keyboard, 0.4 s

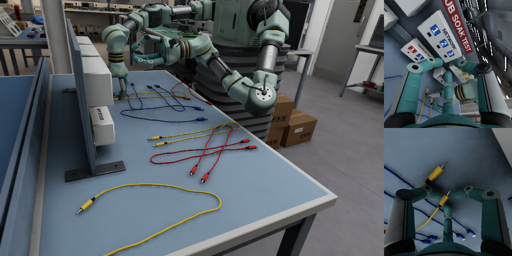R -292 381 1003, 0 100 0, -62 0 78, 26, tips 0 -21 133, 18 10 133, -18 11 133. L -177 167 844, -95 11 -29, -10 -99 -3, 25, tips 0 21 146, 18 -10 146, -18 -10 146. Base. Camera 384, 4 46 89, 100 -8 0

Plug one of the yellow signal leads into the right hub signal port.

R> a1 f1
